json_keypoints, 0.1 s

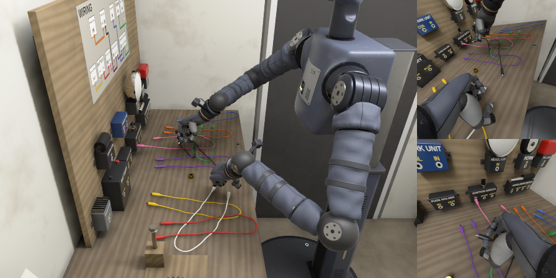R 527 -167 85, 28 40 -87, 71 -70 -9, 1, tips 18 34 106, 19 56 108, 7 45 62, -10 43 56, -22 42 51. L 359 51 48, -23 -25 -94, -74 67 1, 15, tips 17 -25 107, 17 -68 108, 6 -43 74, -10 -40 66, -21 -39 59. Base. Camera 466 983 781, -3 -86 -51, -100 3 1
{"right": {"points": [492.9, -214.8, 189.8, 519.3, -159.2, 86.3, 534.2, -173.9, 84.4], "thumb": [17.9, 34.4, 106.3], "index": [18.6, 55.8, 107.7], "middle": [6.8, 45.0, 62.4], "ring": [-10.0, 42.9, 55.9], "little": [-21.8, 41.6, 50.6]}, "left": {"points": [386.8, 80.5, 160.8, 345.8, 62.3, 48.1, 371.9, 38.8, 47.9], "thumb": [17.3, -25.4, 106.7], "index": [17.1, -67.9, 108.0], "middle": [6.4, -43.1, 74.0], "ring": [-9.6, -40.3, 65.6], "little": [-21.0, -39.4, 59.4]}, "base": [0.0, 0.0, 0.000]}

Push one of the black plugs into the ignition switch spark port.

{"right": {"points": [503.8, -225.0, 187.5, 537.9, -174.8, 83.4, 550.0, -191.2, 81.5], "thumb": [18.6, 40.3, 103.4], "index": [20.1, 50.7, 104.9], "middle": [6.8, 44.2, 63.2], "ring": [-10.3, 42.4, 56.2], "little": [-21.1, 40.8, 51.4]}, "left": {"points": [386.9, 80.7, 160.6, 346.0, 62.5, 47.9, 372.1, 38.9, 47.7], "thumb": [17.9, -25.2, 106.8], "index": [16.7, -68.5, 108.1], "middle": [6.4, -43.6, 73.3], "little": [-20.8, -39.4, 59.5]}, "base": [0.1, 0.0, 0.000]}
